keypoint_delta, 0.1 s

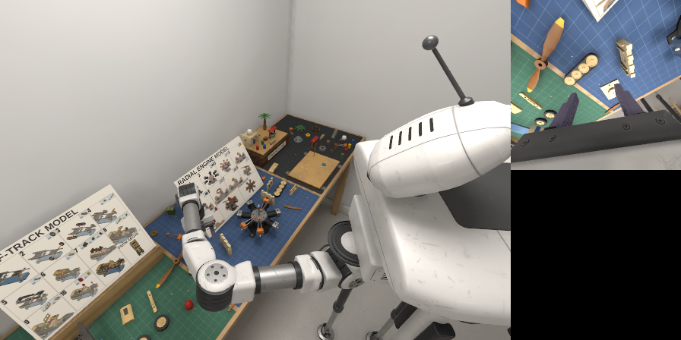R -227 839 568, 11 97 -21, 90 -1 43, 66. Base. Camera 965, -2 65 76, 100 3 0

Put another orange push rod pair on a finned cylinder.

R475503495474503530489503481
